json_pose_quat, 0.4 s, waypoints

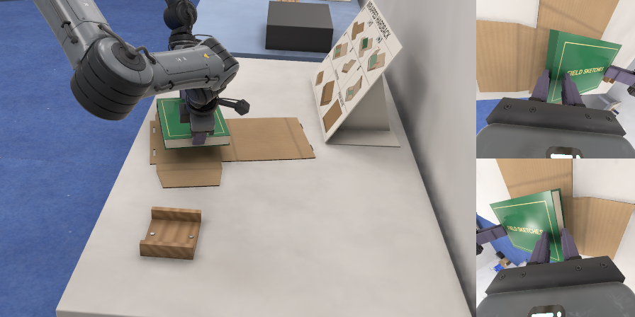R 355 -210 929, 11 52 -84, -16 -83 -54, 26. L 393 -9 932, -10 -51 -86, -16 -84 52, 28. Base. Camera -35 -1338 1577, 34 79 -51, 92 -38 4
{"right": {"position": [0.355, -0.210, 0.929], "rotation": [0.278, -0.956, 0.092, -0.031], "gripper": 0.026}, "left": {"position": [0.393, -0.009, 0.932], "rotation": [0.268, 0.959, -0.090, -0.026], "gripper": 0.028}, "base": [0.000, 0.000, 0.000]}

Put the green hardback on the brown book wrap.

{"right": {"position": [0.340, -0.189, 0.898], "rotation": [0.296, -0.947, 0.119, -0.043], "gripper": 0.024}, "left": {"position": [0.387, -0.011, 0.901], "rotation": [0.282, 0.951, -0.124, -0.031], "gripper": 0.024}}
